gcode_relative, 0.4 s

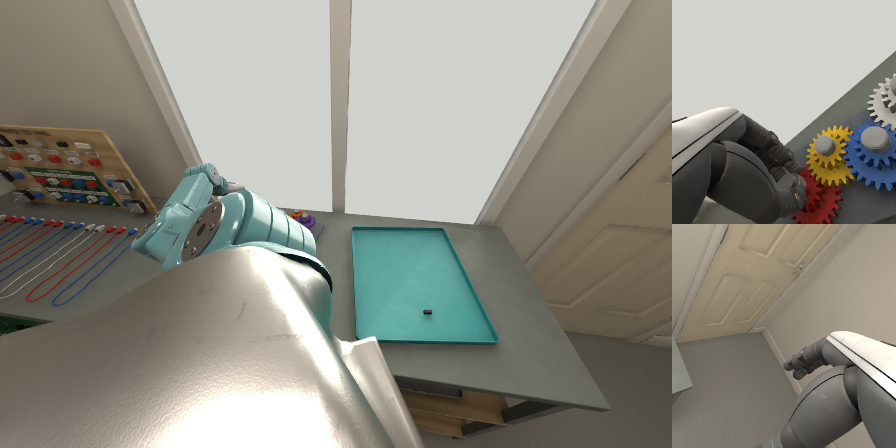R 459 -111 506, 0 0 -100, 100 0 0, 96, tips 15 -12 123, 21 106 124, 4 106 125. L -28 825 61, 0 0 -100, -40 -91 0, 13, tips 15 -32 124, 24 -60 126, 6 -61 125. Base. Head 71 42. Camera 92 79 578, 24 71 -66, 95 -32 0

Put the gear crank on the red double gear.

T2 G91 G1 X1.2 Y0.0 Z-9.3 A-0.5 B0.1 C0.0 S0.0
